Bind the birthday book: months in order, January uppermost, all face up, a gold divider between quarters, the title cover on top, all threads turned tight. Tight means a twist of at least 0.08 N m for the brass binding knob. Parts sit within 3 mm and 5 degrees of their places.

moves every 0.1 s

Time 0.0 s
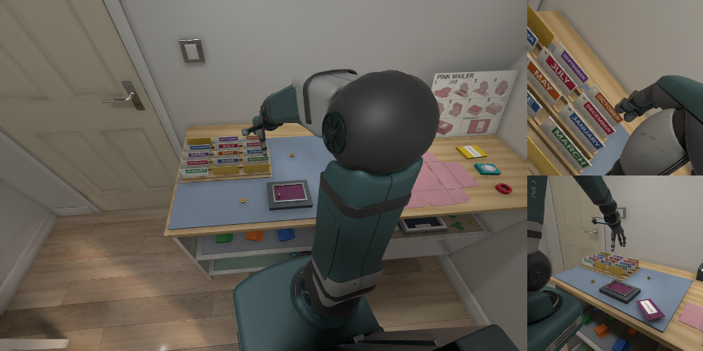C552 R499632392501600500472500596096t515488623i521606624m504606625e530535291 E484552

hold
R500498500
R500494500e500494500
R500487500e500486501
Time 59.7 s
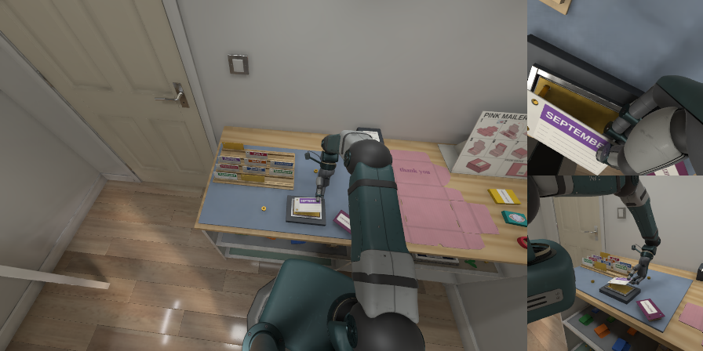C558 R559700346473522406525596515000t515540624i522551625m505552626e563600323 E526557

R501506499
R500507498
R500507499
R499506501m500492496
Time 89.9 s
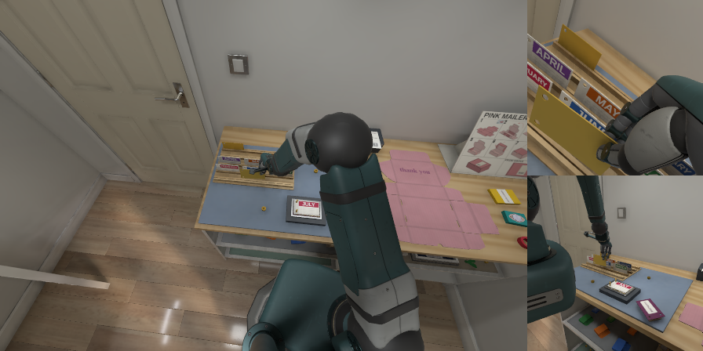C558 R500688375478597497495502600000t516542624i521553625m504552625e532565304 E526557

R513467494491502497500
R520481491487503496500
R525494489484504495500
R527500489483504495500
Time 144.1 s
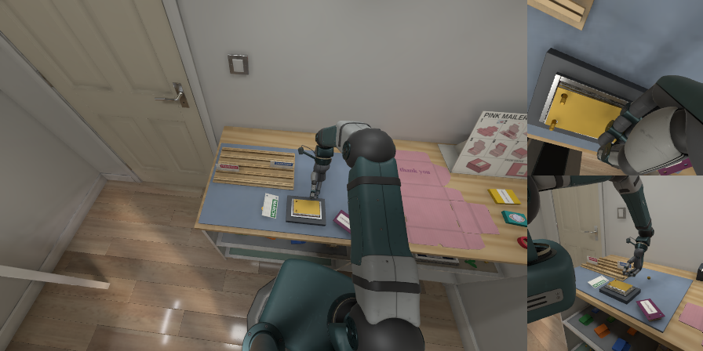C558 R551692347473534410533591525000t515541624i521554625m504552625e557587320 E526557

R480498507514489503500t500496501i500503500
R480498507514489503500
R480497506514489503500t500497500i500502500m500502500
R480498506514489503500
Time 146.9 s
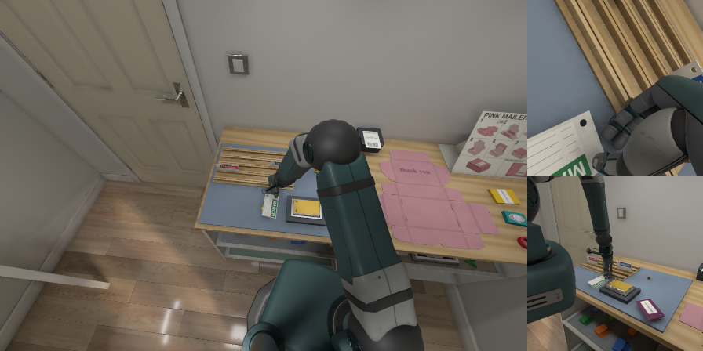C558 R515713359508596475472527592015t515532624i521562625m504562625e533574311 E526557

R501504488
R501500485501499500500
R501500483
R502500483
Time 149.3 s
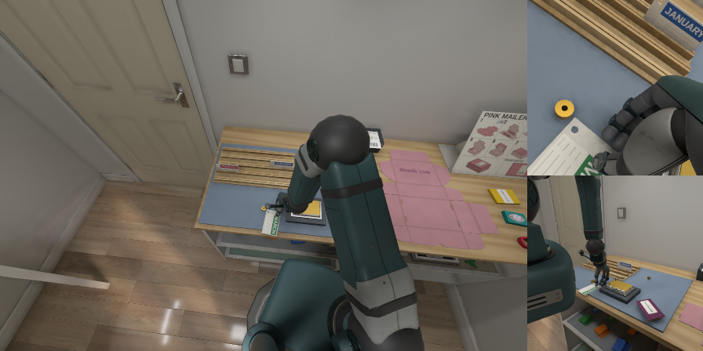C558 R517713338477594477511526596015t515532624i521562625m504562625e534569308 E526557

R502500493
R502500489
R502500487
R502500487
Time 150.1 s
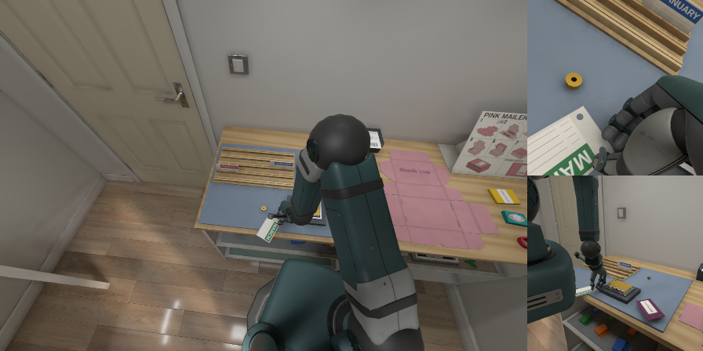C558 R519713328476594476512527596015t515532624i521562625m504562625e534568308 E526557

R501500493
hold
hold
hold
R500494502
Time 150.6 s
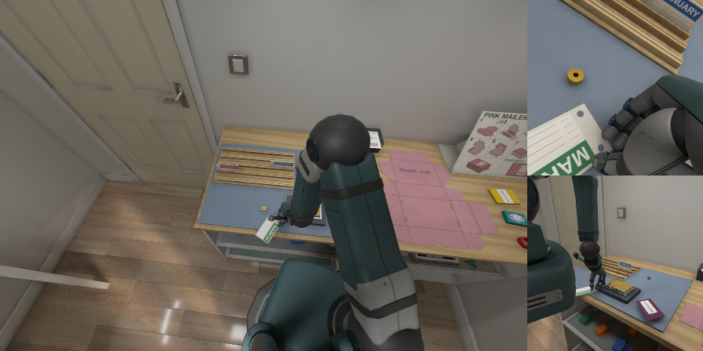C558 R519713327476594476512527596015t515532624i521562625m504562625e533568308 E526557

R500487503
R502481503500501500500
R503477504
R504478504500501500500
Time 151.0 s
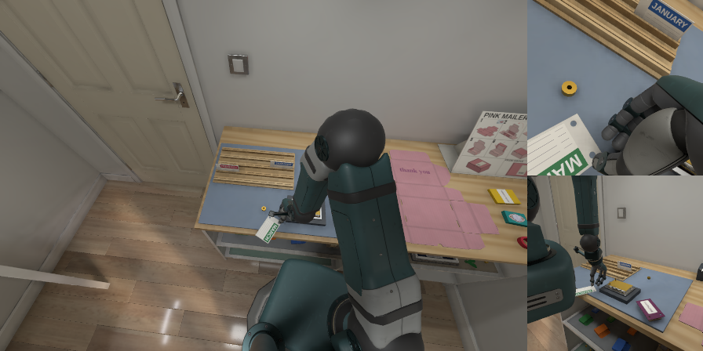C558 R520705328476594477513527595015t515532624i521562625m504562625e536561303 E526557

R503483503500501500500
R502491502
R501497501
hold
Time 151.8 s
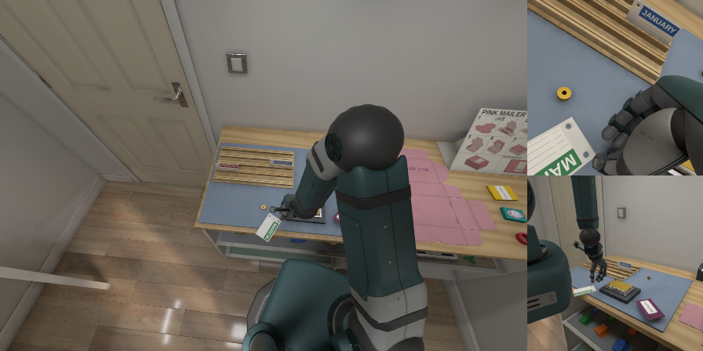C558 R521701329475594477514527595015t515532624i521562625m504562625e537557300 E526557

B456500505
B450499506
B451499505
B458499503
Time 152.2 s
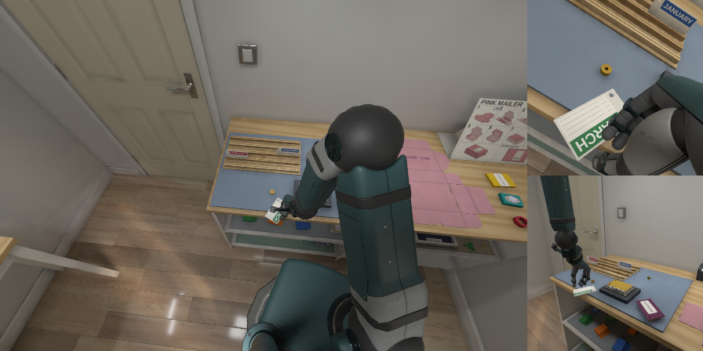C558 R521701329476594477514527595015t515532624i521562625m504562625e539557302 E526557

B472499502
B488499502
hold
hold
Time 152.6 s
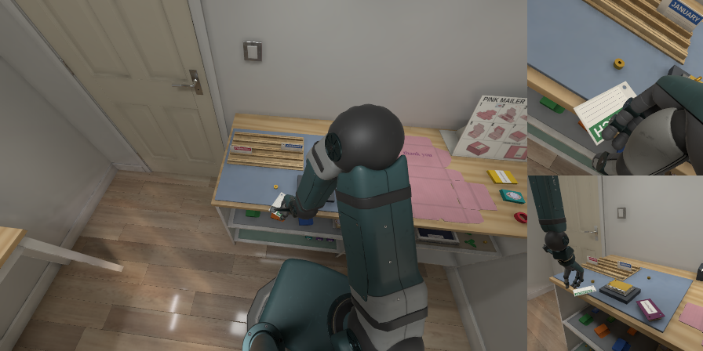C558 R521701329475594477514527595015t515532624i521562625m504562625e537557299 E526557

hold
hold
hold
hold
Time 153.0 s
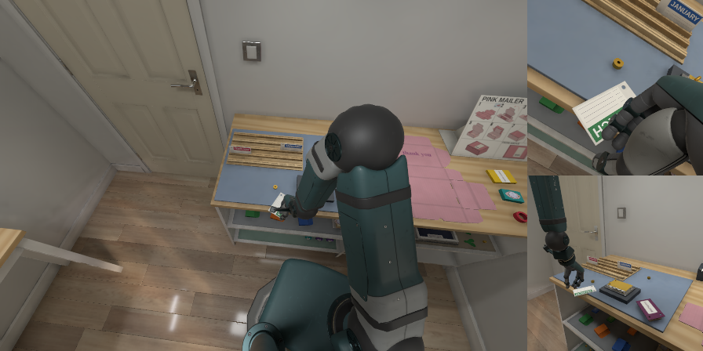C558 R521701329475594477514527595015t515532624i521562625m504562625e537557299 E526557

hold
hold
R501501499501504502500 B500500500
R502502499501509504500
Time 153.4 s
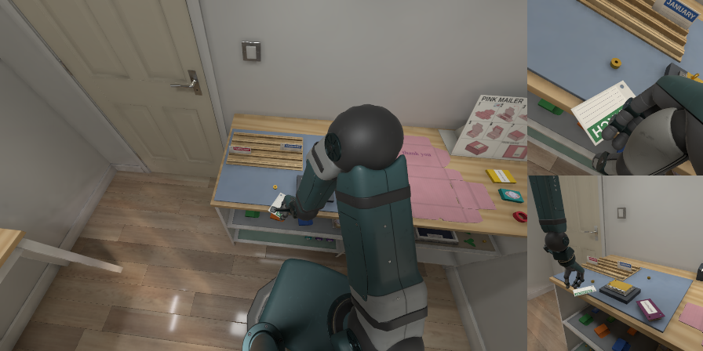C558 R521701329473594479517526595015t515532624i521562625m504562625e538557300 E526557

R503502499501512506500
R503502498502515507500
R503503498502516508500
R503504498502516509500
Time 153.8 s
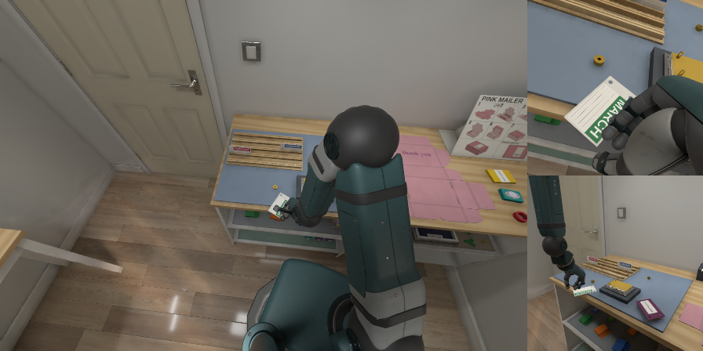C558 R522702329458590489535527590015t515532624i521562625m504562625e538559302 E526557

R504504498502516509500
R504504498502516509500
R503504498502516510500
R503504498502516510500
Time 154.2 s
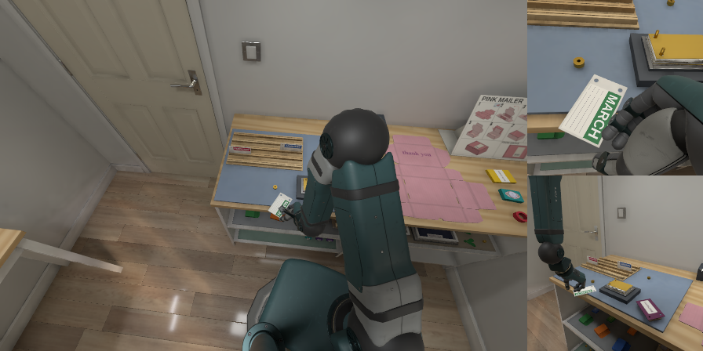C558 R522703329445583504552531580015t515532624i521562625m504562625e538564305 E526557

R503504497502515510500
R503504498502515510500
R503504498502515511500
R503504497502515511500
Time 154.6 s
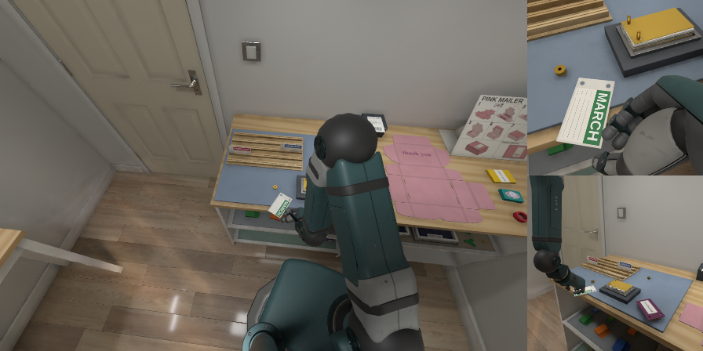C558 R523705328435573520563539567015t515532624i521562625m504562625e537569309 E526557

R503504497502515511500
R503505498502514511500
R503505498502514512500
R502505498501514512500
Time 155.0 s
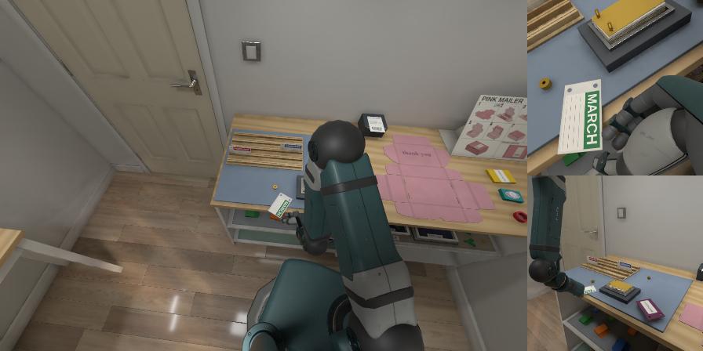C558 R524706328429560537569549553015t515532624i521562625m504562625e536577314 E526557

R502505497501514512500
R502504497502513513500
R502504498502513513500
R502505498501513513500
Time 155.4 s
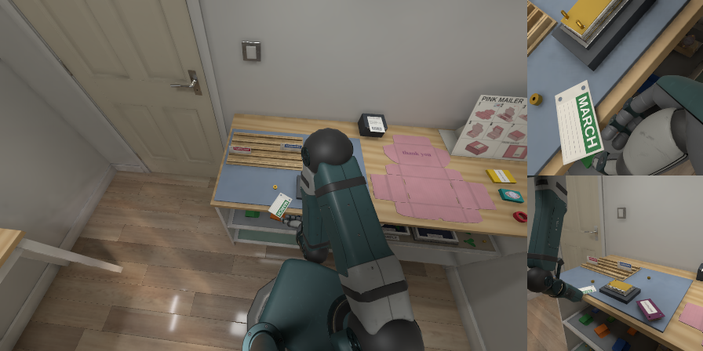C558 R525708327427545552567562541015t515532624i521562625m504562625e535585317 E526557

R501506498501513514500
R501507498501512514500
R501507499501512514500
R500508499501511514500
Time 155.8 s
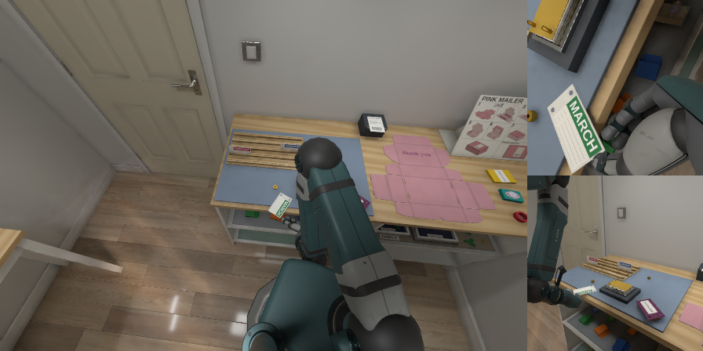C558 R525710327431529566559575529015t515532624i521562625m504562625e533595319 E526557

R499509500501511515500
R499510500500511515500
R499510500500510515500
R499510500500510515500
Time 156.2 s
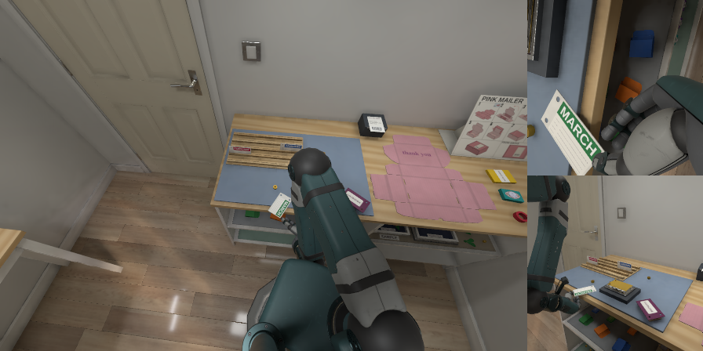C558 R525714328437513577544587521015t515532624i521562625m504562625e530605321 E526557

R499510500500510515500
R499509500500509515500
R499507501500507512500
R499505501500505508500
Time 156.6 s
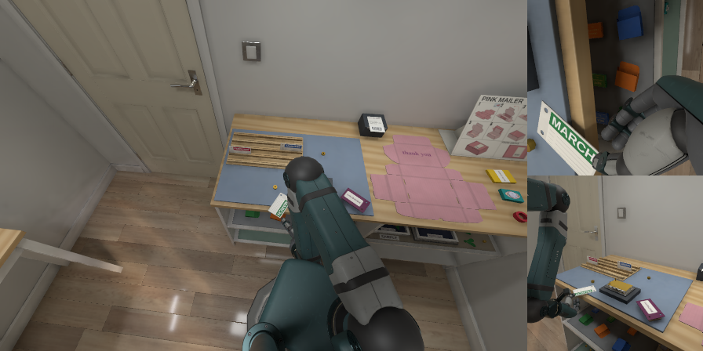C558 R525717329446501584528594517015t515532624i521562625m504562625e528613321 E526557

R500503500500502504500
hold
R500500500
hold
R499500501
R497500505
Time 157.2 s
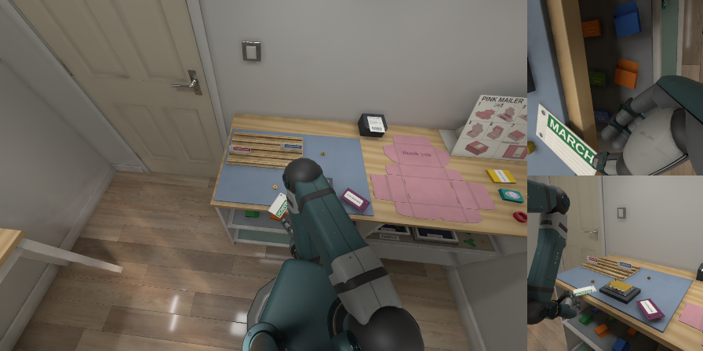C558 R525717329447500585526595517015t515532624i521562625m504562625e527614320 E526557

R495499509
R493499511
R493500511499499500500
R494500510
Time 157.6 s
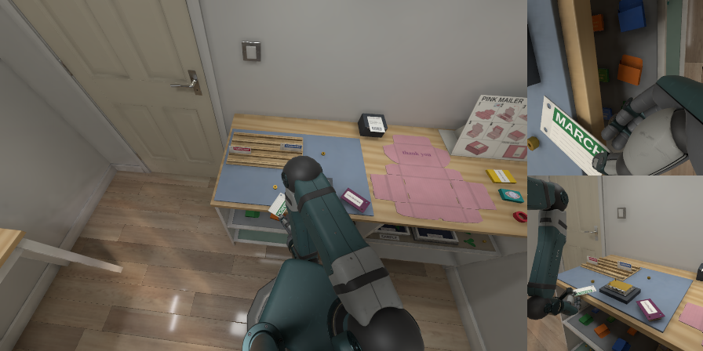C558 R522717333446500584526595516015t515532624i521562625m504562625e526611320 E526557

R495500508
R497500505
hold
R500500500500500500500
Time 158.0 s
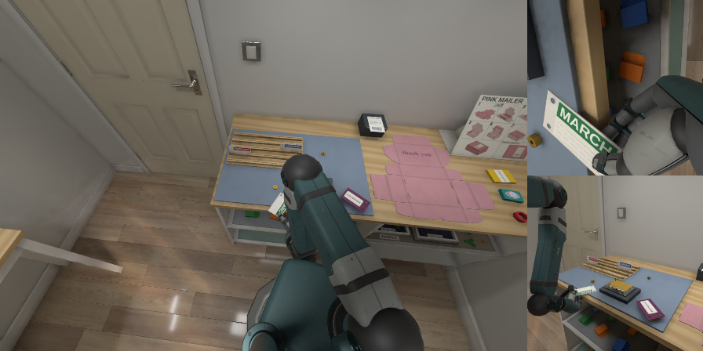C558 R520717335446500584526595516015t515532624i521562625m504562625e526610320 E526557

Rt500505500i500496500m500496500
hold
Rt500505500i500496500m500495500
Rt500505500i500496500m500495500
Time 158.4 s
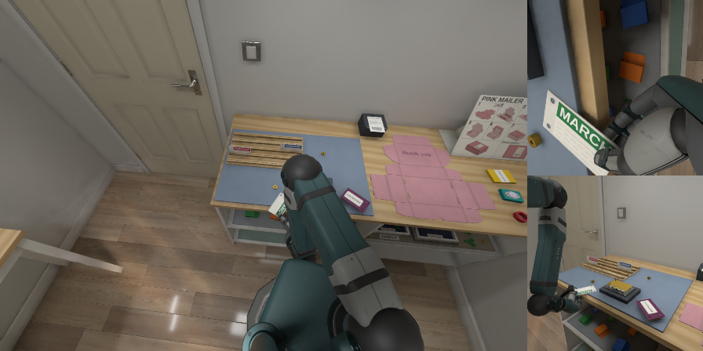C558 R520717335446500584526595516006t515537624i521558625m504557625e526610320 E526557

Rt500504500i500496500m500495500
Rt500504500i500495500m500495500
Rt500505500i500495500m500495500
R500497500t500501500
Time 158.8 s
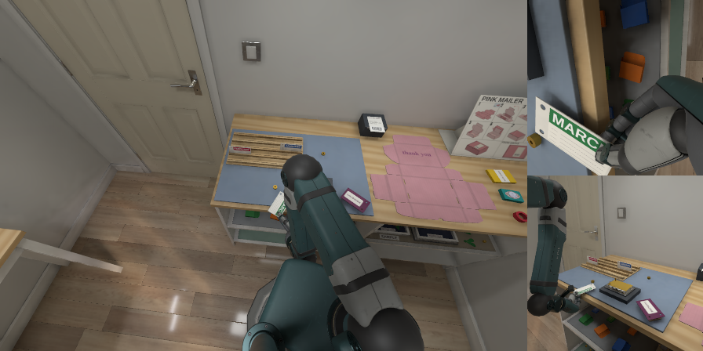C558 R520717335446500584526595516000t515540625i521554626m504552626e526610320 E526557

R500495500t500506498i500497499m500499499
R500491501t501513495i499494497m500498498
R500488503t502518493i499491496m500497498
R501486505500501500500t501516494i499491496m500496498
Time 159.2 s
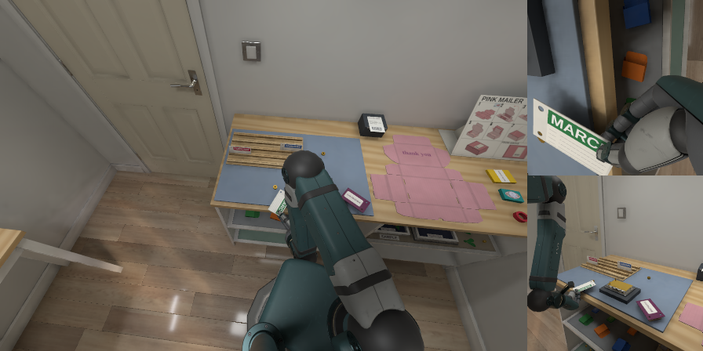C558 R520713336446501584526595516000t515542624i521554625m504553625e526606319 E526557

R501486507i500490496m500494497
R501491504
R500497501
hold
hold
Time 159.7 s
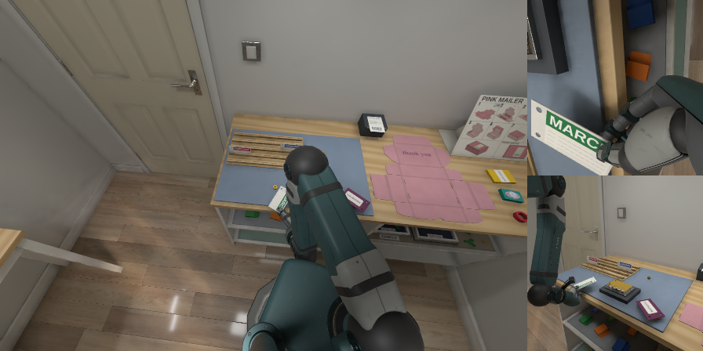C558 R521710338446501584526595516000t515542624i522553625m503552625e527601319 E526557

R499491503
R498482507
R497478511500498496500
R496479515499496493500
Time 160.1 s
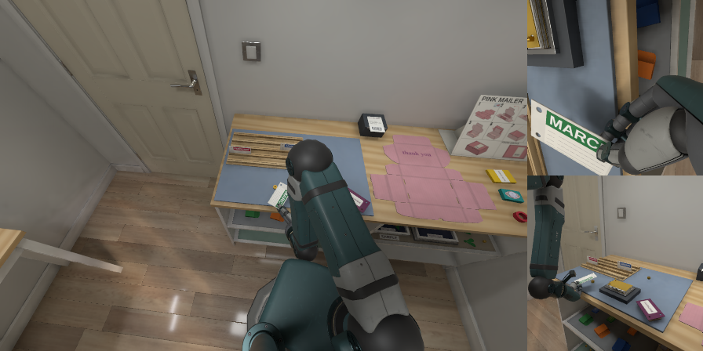C558 R520704341445502584528595516000t515542624i522553625m503552625e528592317 E526557

R495483516499495492500
R496488513499496493500
R498493508500498496500
hold
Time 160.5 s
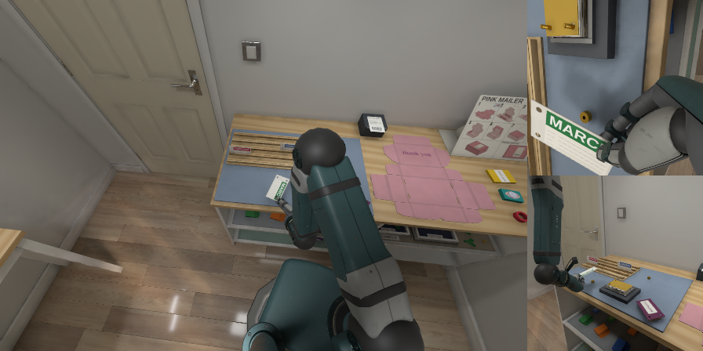C558 R518698346441508580536592517000t515542624i522553625m503552625e530582314 E526557

hold
R500500500500500500500
B501500501
B509500510
B522501527
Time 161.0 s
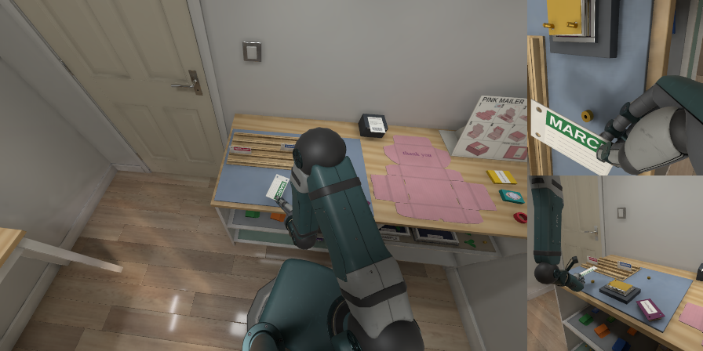C558 R518698347441508580536592517000t515542624i522553625m503552625e530582315 E526557

R500501501 B536501545
B546502555
B549503559
R499500500 B545502555
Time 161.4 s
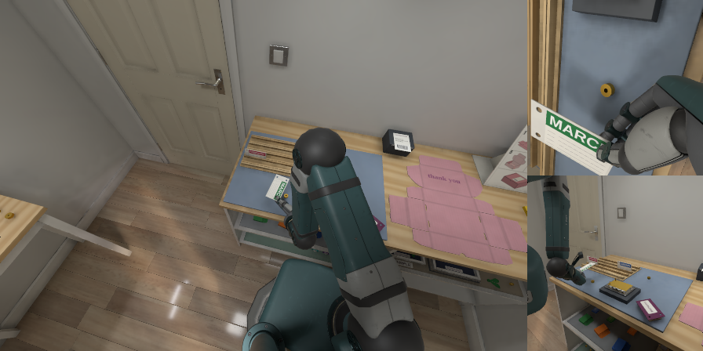C558 R517698346441508580536592517000t515542624i522553625m503552625e529582314 E526557

B536502542
R500499499 B522501526
hold
R501499498
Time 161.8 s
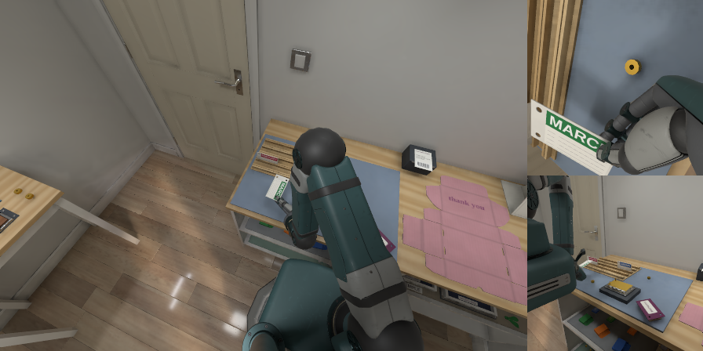C558 R517698346441508580536592517000t515542624i522553625m503552625e529582313 E526557

hold
hold
hold
hold
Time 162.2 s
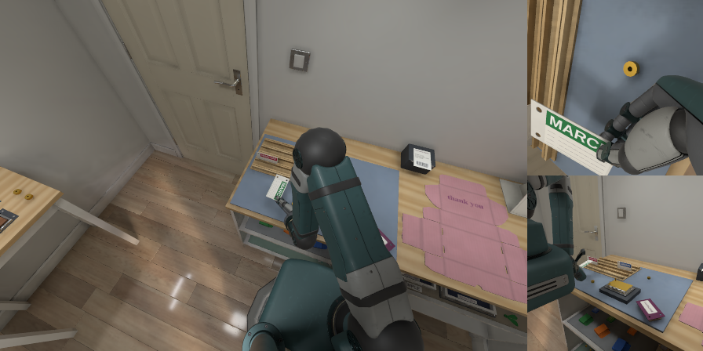C558 R518698346441508580536592517000t515542624i522553625m503552625e530582314 E526557

hold
hold
R505498502498499497500
R510494503496499493500
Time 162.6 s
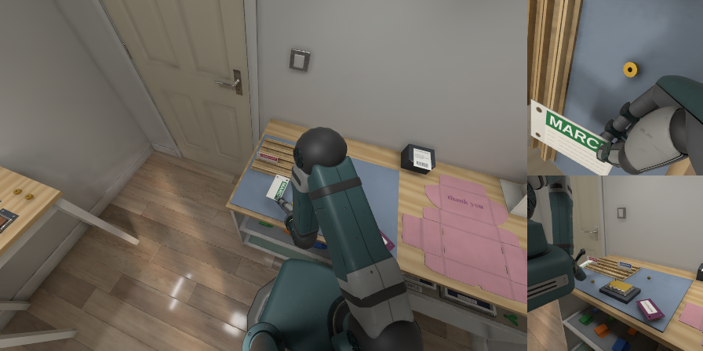C558 R519698346441510580538591516000t515542624i522553625m503552625e531581314 E526557

R516491504494498490500
R521489506492497487500
R523488508491496486500t502515494i498489495
R524487508490495486500
